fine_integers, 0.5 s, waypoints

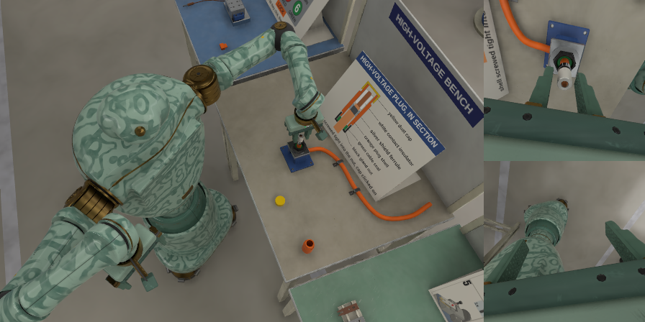R 318 -261 1233, 0 0 -100, 0 -100 0, 110. L 389 347 1005, 0 0 -100, -60 -80 0, 31. Base. Camera 622 -245 2075, -29 34 -90, 81 58 -4
31821,-26149,123284,-31414,6,18,11000,38941,34692,100524,-29785,9923,-32,3144,0,0,0

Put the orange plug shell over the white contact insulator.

31822,-26153,123290,-31413,4,6,11000,39191,34230,102238,-29754,9930,-22,3444,-6,-12,-9
